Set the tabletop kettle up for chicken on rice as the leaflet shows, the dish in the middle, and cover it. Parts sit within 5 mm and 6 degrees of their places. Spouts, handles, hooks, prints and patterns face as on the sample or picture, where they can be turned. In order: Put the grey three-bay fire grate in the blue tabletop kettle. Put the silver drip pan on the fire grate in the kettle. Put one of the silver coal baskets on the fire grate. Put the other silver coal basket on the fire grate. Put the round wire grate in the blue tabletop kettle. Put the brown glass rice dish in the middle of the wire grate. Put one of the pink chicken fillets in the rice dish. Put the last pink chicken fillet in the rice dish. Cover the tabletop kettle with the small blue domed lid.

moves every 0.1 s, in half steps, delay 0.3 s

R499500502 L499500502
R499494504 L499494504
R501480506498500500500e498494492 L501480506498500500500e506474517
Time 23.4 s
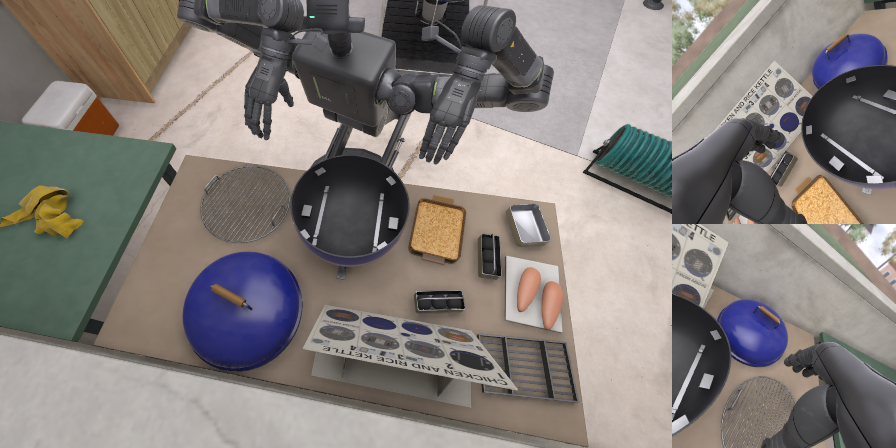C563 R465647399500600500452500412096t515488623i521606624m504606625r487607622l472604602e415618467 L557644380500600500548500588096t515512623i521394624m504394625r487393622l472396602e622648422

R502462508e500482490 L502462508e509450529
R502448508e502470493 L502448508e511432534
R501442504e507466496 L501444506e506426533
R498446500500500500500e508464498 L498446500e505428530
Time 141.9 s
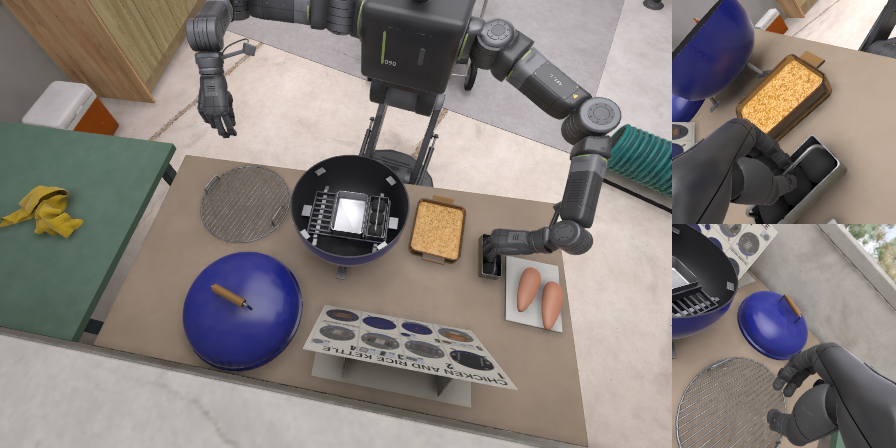C563 R427667413500600501501501400021t515529624i524564625m506565626r490540566l479539559e423638512 L616729345500600499592500462000t515457624i521446625m504448625r488449622l472448609e660659402

Lr501504498l500501500
L498498500m500506497r500502499
Li498518492m501506497
L498498500
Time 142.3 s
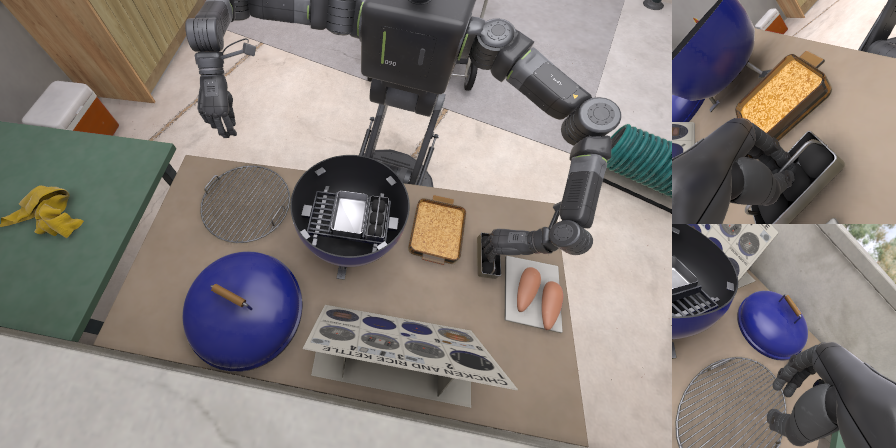C563 R427667413500600501501501400021t515529624i524564625m506565626r490540566l479539559e423638512 L616729345500600499592500462000t515452622i521445625m504450624r488452621l472449609e660659402

hold
hold
L496482501
L490462500
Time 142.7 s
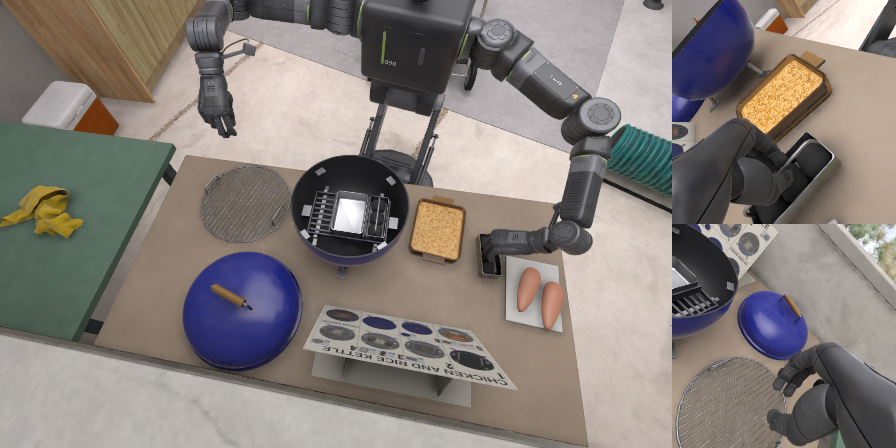C563 R427667413500600501501501400021t515529624i524564625m506565626r490540566l479539559e423638512 L616729345500600499592500462000t515451622i517444626m504451624r488452621l472450609e660659402

L469438501
L445426501
L424420502e486472485
L412422501e476472477
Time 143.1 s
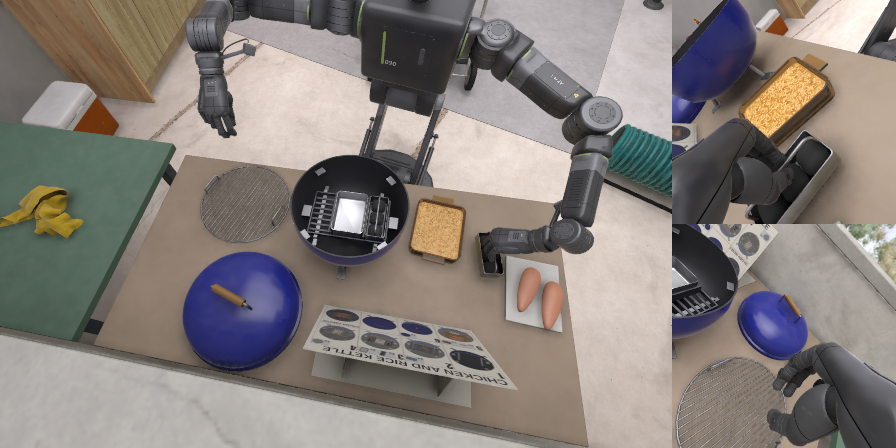C563 R427667413500600501501501400021t515529624i524564625m506565626r490540566l479539559e423638512 L613723345499600499592500462000t516450621i516443626m504451624r488452621l472450609e661657402

L408422502e469474473
L406424502e465478474
L408424502e460476473
L408424502e454474470
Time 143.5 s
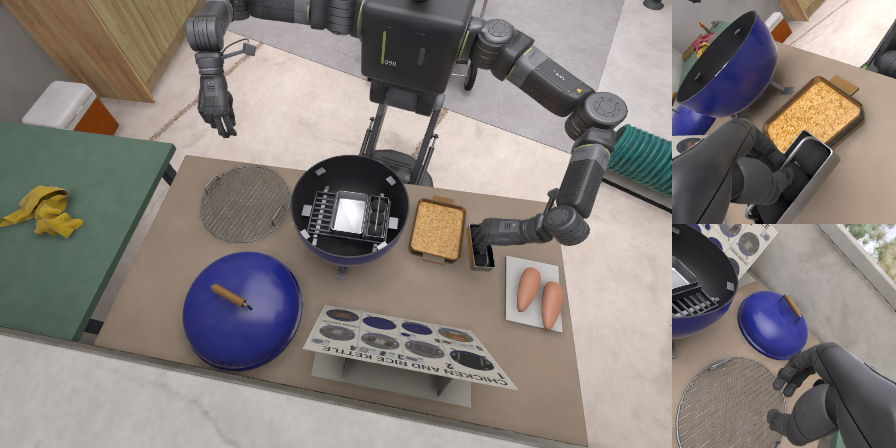C563 R427667413500600501501501400021t515529624i524564625m506565626r490540566l479539559e423638512 L599709345500600499592500462000t516450621i516443626m504451624r488452621l472450609e657652398

L408424502e450472471
L408424502500498502500e446470472
L412426503
L418430502
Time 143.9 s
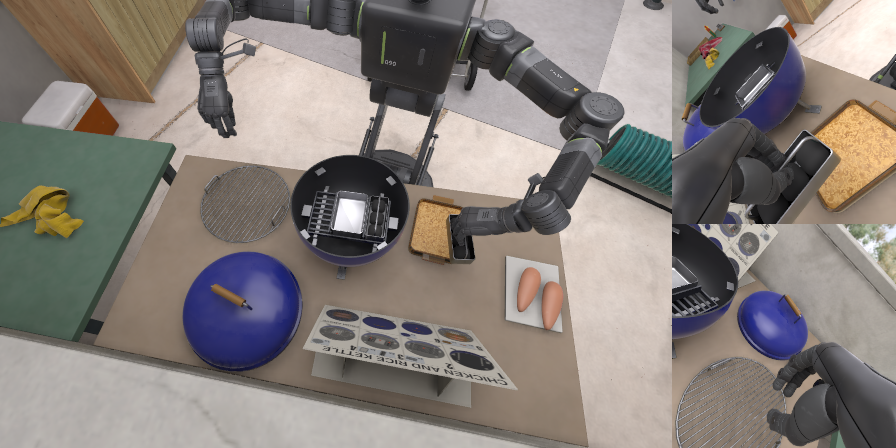C563 R427667413500600501501501400021t515529624i524564625m506565626r490540566l479539559e423638512 L580694345500600499592500462000t516450621i516443626m504451624r488452621l472450609e647646392

L436446501
L455462501
L480482501
L494492501
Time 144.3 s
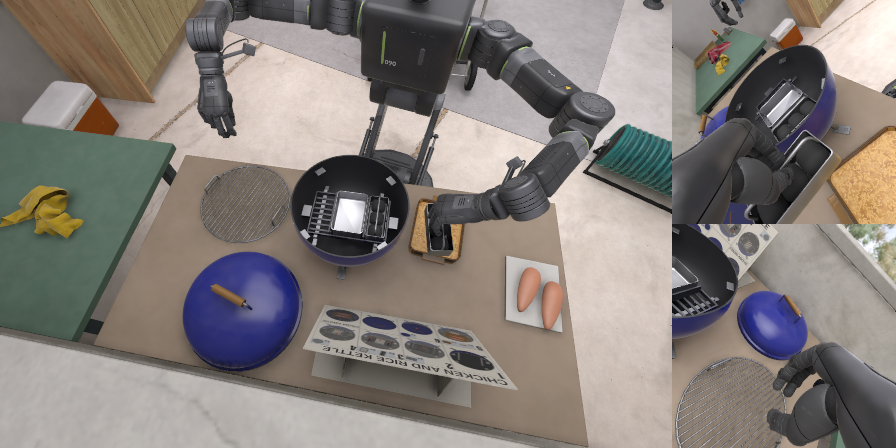C563 R427667413500600501501501400021t515529624i524564625m506565626r490540566l479539559e423638512 L562679346499600499593500462000t516450621i516443626m504451624r488452621l472450609e636641387

hold
hold
hold
hold
